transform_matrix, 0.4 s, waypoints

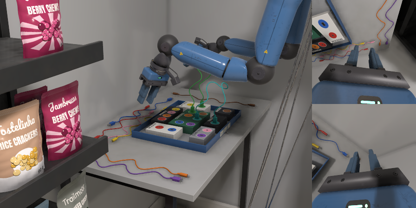R 610 -352 1014, 87 -10 -48, 30 -66 69, 30. L 551 262 1005, 39 4 -92, 43 87 22, 33. Base. Camera -52 1526 1468, 38 -86 -33, -92 -40 -1
right matrix: 0.384 0.299 0.874 0.610 0.745 -0.659 -0.102 -0.352 0.545 0.690 -0.476 1.014; gripper: 0.030
left matrix: -0.813 0.434 0.388 0.551 0.485 0.873 0.040 0.262 -0.322 0.221 -0.921 1.005; gripper: 0.033
base: 0.000 0.000 0.000

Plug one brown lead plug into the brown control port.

right matrix: 0.487 0.090 0.869 0.648 0.363 -0.926 -0.107 -0.395 0.794 0.368 -0.483 0.996
